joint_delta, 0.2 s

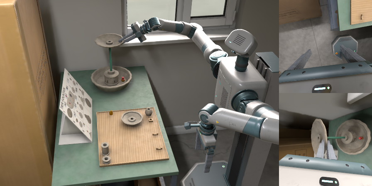R joints 74 88 -54 111 -117 60 128, 636 -609 344, 84 -16 -52, -51 10 -85, 10. L joints 0 116 11 139 116 -77 49, 346 390 234, 0 0 -100, 0 -100 0, 128. Torso joints 643. Base. Camera 757 1366 1321, -10 -81 -58, -99 12 0

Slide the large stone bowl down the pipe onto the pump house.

R490508493510480475517490 L501499499500500499500500 B500500500
